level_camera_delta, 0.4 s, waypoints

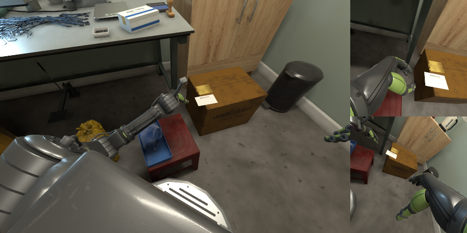R 372 295 96, -1 100 0, 6 0 100, 96, tips 15 -12 123, 21 106 124, 4 106 125, -13 107 122, -28 104 102. L 46 531 511, 64 69 34, 58 -14 -81, 31, tips 15 -24 125, 23 -70 125, 6 -70 125, -10 -40 66, -22 -40 59. Camera 981, 0 80 60, 100 0 0

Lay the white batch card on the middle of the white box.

R500500500 L515518509472473469501t500501500i500499500m500500500r500499500l500500500
